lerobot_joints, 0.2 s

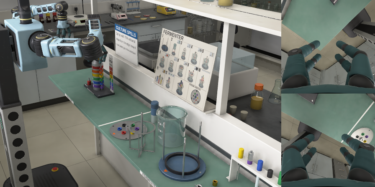R joints 96 61 -78 128 -78 101 -51, 365 -194 311, 1 1 -100, 50 -87 0, 61, tips 19 -39 131, 19 38 131, -19 38 131, -19 -38 131. L joints 125 82 -109 127 -77 100 -93, 356 312 311, -1 0 -100, -74 -67 1, 36, tips 18 26 131, 19 -26 131, -19 -25 131, -19 25 131. Torso joints 757. Base. Camera -371 -1920 925, 47 79 -41, 86 -51 0
{"right_j1.pos": 95.6, "right_j2.pos": 60.8, "right_j3.pos": -78.1, "right_j4.pos": 127.8, "right_j5.pos": -77.8, "right_j6.pos": 100.7, "right_j7.pos": -51.4, "right_grip.pos": 54, "right_thumb_x.pos": 18.8, "right_thumb_y.pos": -38.6, "right_thumb_z.pos": 131.2, "right_index_x.pos": 18.6, "right_index_y.pos": 38.4, "right_index_z.pos": 130.9, "right_middle_x.pos": -18.6, "right_middle_y.pos": 38.4, "right_middle_z.pos": 131.4, "right_ring_x.pos": -18.6, "right_ring_y.pos": -38.4, "right_ring_z.pos": 131.2, "left_j1.pos": 125.3, "left_j2.pos": 82.4, "left_j3.pos": -109.3, "left_j4.pos": 127.2, "left_j5.pos": -76.6, "left_j6.pos": 100.3, "left_j7.pos": -92.7, "left_grip.pos": 32, "left_thumb_x.pos": 18.5, "left_thumb_y.pos": 25.8, "left_thumb_z.pos": 131.1, "left_index_x.pos": 18.6, "left_index_y.pos": -26.1, "left_index_z.pos": 131.4, "left_middle_x.pos": -18.6, "left_middle_y.pos": -25.3, "left_middle_z.pos": 130.8, "left_ring_x.pos": -18.6, "left_ring_y.pos": 25.4, "left_ring_z.pos": 131.1, "t1.pos": 756.7, "forward.pos": 0.0, "left.pos": 0.0, "turn_left.pos": 0.0}

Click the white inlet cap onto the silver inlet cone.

{"right_j1.pos": 95.2, "right_j2.pos": 64.8, "right_j3.pos": -77.6, "right_j4.pos": 129.2, "right_j5.pos": -77.3, "right_j6.pos": 101.6, "right_j7.pos": -53.8, "right_grip.pos": 54, "right_thumb_x.pos": 18.8, "right_thumb_y.pos": -38.3, "right_thumb_z.pos": 131.2, "right_index_x.pos": 18.6, "right_index_y.pos": 37.9, "right_index_z.pos": 130.9, "right_middle_x.pos": -18.6, "right_middle_y.pos": 37.9, "right_middle_z.pos": 131.4, "right_ring_x.pos": -18.6, "right_ring_y.pos": -38.8, "right_ring_z.pos": 131.5, "left_j1.pos": 125.3, "left_j2.pos": 82.3, "left_j3.pos": -109.4, "left_j4.pos": 127.1, "left_j5.pos": -76.7, "left_j6.pos": 100.3, "left_j7.pos": -92.7, "left_grip.pos": 32, "left_thumb_x.pos": 18.4, "left_thumb_y.pos": 25.8, "left_thumb_z.pos": 131.1, "left_index_x.pos": 18.6, "left_index_y.pos": -26.6, "left_index_z.pos": 131.4, "left_middle_x.pos": -18.6, "left_middle_y.pos": -25.6, "left_middle_z.pos": 130.9, "left_ring_x.pos": -18.6, "left_ring_y.pos": 25.7, "left_ring_z.pos": 131.1, "t1.pos": 756.7, "forward.pos": 0.1, "left.pos": -0.2, "turn_left.pos": 0.0}
